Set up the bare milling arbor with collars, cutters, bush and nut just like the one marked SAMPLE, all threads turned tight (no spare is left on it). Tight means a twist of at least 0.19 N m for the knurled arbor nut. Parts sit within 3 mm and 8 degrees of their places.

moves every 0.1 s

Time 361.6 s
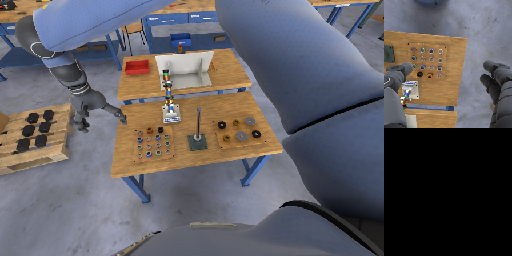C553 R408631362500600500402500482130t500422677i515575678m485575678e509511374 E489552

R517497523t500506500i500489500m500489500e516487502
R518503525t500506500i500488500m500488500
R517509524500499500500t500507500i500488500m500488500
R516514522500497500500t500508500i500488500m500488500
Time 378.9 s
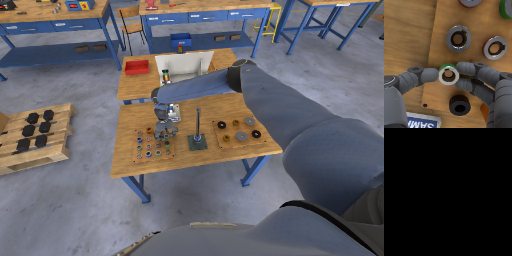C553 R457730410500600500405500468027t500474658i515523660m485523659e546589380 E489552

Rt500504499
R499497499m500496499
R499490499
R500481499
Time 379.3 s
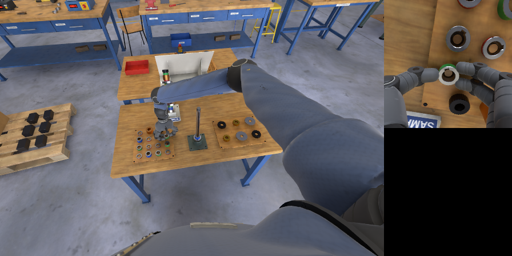C553 R457730410500600500405500468027t500474658i515522660m485523660e547589381 E489552

R502471500e506482505
R504463500500502500500e510478506
R508456501500504500500e514475507
R513451503499505499500
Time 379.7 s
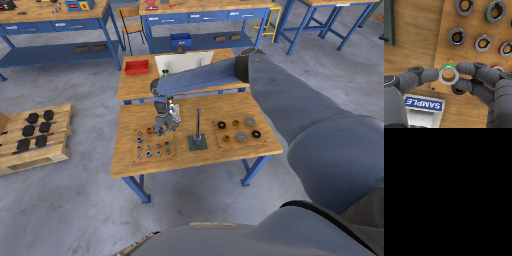C553 R459716410500600501405500470027t500474658i515522660m485523660e553579383 E489552

R516450504499506499500
R518450505499507500500
R519452506499507500500
R520452507499507499500e520473502
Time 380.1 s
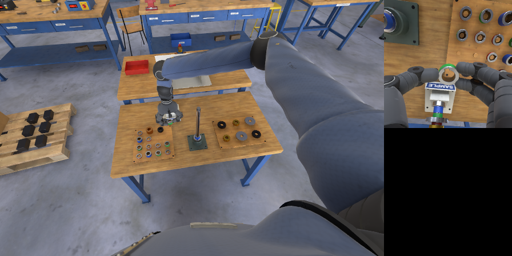C553 R467692413499600501402499480027t500474658i515522660m485523660e565567385 E489552

R521453506499508499500e518463502
R521452506500508499500e517453501
R523453504499508499500e517448500
R525454502499509500500e520453496
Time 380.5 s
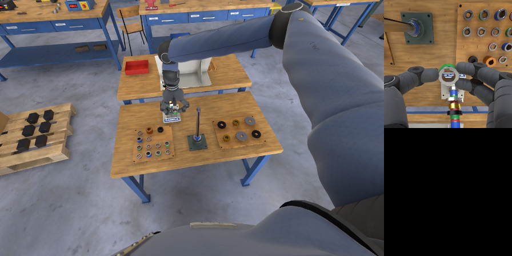C553 R477672416500600501400500492027t500474658i515522660m485523660e574547385 E489552

R527455499499508500500e522453494
R531457496499508499500e527461492
R532458492499508499500e533470490
R535467485499507499500e532472488
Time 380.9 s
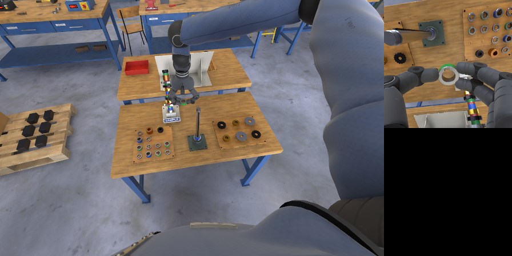C553 R491653414500600501400500505027t500474658i515522660m485523660e587529381 E489552

R536470482499506500500e533467485
R535474480499505500500e534476485
R530482480499504499500
R521488484499503499500
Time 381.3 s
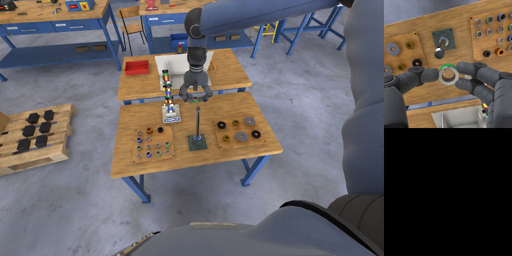C553 R505642407499600501401499513027t500474658i515522660m485523660e602519375 E489552

R511494491
hold
hold
hold
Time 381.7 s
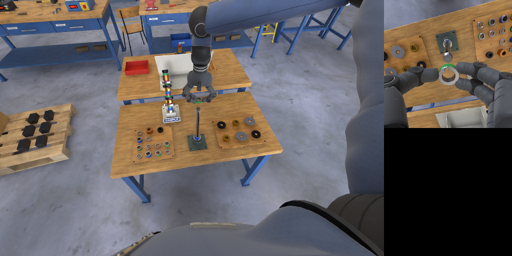C553 R508641405500600500401500514027t500474658i515522660m485523660e604518373 E489552

hold
hold
R500498497
hold
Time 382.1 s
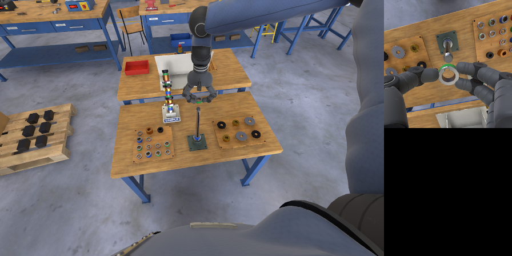C553 R508641404500600500401500514027t500474658i515522660m485523660e605518373 E489552

hold
hold
R498507493500501501500
R498516489
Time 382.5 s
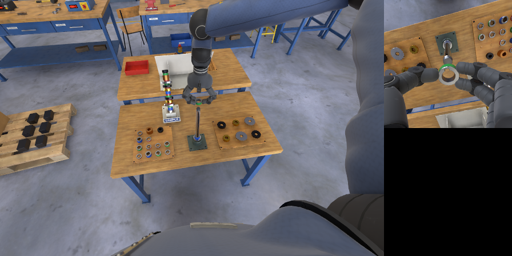C553 R508644402499600500401499515027t500474658i515522660m485523660e605519374 E489552

R499518490500500501500
R499516494e503511501
R499514496500500501500e501509501
R499513498
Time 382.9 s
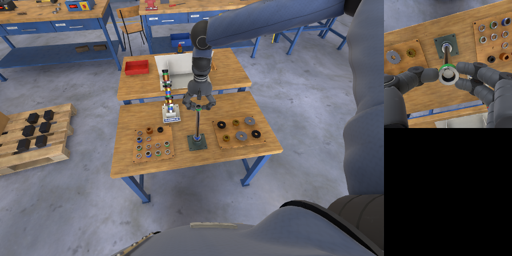C553 R508651401498600500401498515027t500474658i515522660m485523660e605523374 E489552

R499513499
R499513499
R499512498505500501500t500504499i500496498m500495498
R499512497510500502500
